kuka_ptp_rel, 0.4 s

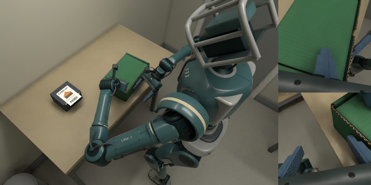R joints 43 36 -77 127 -141 51 15, 329 44 66, 23 71 -67, 95 -32 0, 89. L joints 52 50 -65 113 -98 51 -24, 438 67 102, 18 -69 -71, -97 -24 -1, 0. Torso joints 439. Base. Camera -5 572 973, 31 -48 -82, -80 -60 5

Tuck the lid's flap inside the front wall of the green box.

R: PTP_REL {A1 1.78, A2 0.17, A3 0.06, A4 -2.18, A5 4.06, A6 -1.66, A7 -3.06}
R: GRIP(90.3)
L: PTP_REL {A1 0.01, A2 -0.03, A3 0.00, A4 -0.08, A5 0.05, A6 0.01, A7 -0.06}
L: GRIP(0.8)
